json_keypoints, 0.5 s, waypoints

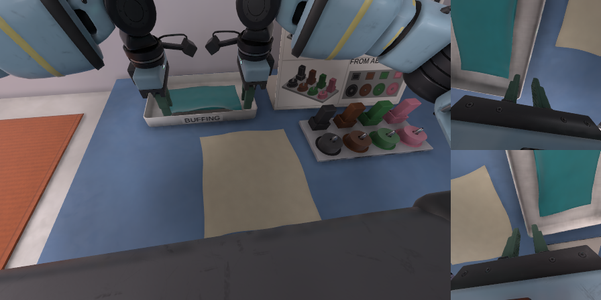R 549 -114 77, 1 0 -100, 100 -3 1, 25. L 554 99 76, 1 0 -100, -100 2 -1, 25. Base. Camera 208 -9 368, 54 -7 -84, -14 -99 0
{"right": {"points": [547.9, -114.4, 197.2, 526.5, -113.5, 77.0, 571.5, -114.8, 77.4]}, "left": {"points": [552.9, 98.2, 195.9, 531.1, 99.1, 75.8, 576.2, 98.1, 76.0]}, "base": [0.0, 0.0, 0.000]}

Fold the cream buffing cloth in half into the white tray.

{"right": {"points": [366.3, -206.9, 184.2, 339.3, -206.4, 64.3, 392.4, -207.0, 64.1]}, "left": {"points": [370.4, 9.5, 183.3, 343.2, 9.6, 63.5, 396.1, 8.9, 63.2]}, "base": [0.1, 0.0, 0.000]}
